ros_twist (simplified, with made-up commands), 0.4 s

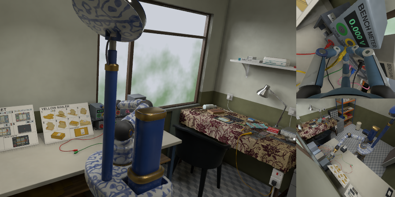R 748 -259 149, 79 1 -62, 30 -88 37, 8, tips 0 -14 146, 9 5 143, -10 7 146. Base. Camera -874 604 818, 75 -61 -26, -61 -79 9

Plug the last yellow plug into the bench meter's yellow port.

twist: {linear: {x: 0.011, y: -0.004, z: -0.001}, angular: {x: -0.01, y: 0.04, z: -0.04}}
gripper: {position: 0.001}
thumb: {thumb_x: 0.000, thumb_y: 0.000, thumb_z: 0.000}
index: {index_x: 0.000, index_y: 0.000, index_z: 0.000}
middle: {middle_x: 0.000, middle_y: 0.000, middle_z: 0.000}
cmd_vel: {linear: {x: 0.000, y: 0.000}, angular: {z: 0.000}}
